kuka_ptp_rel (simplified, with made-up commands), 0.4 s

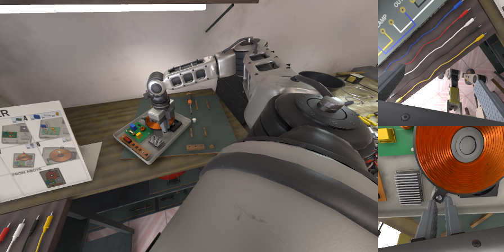R joints 94 64 -109 106 87 -75 -150, 416 -312 884, 0 0 -100, 21 -98 0, 13. L joints -29 129 34 107 122 -79 35, 403 295 1081, 0 0 -100, 0 -100 0, 110. Torso joints 413. Base. Head -52 45. Camera 90 -64 1288, 44 -56 -71, -79 -62 0

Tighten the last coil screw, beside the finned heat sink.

R: PTP_REL {A1 -1.11, A2 -0.39, A3 -0.25, A4 -0.23, A5 -0.77, A6 1.08, A7 0.38}
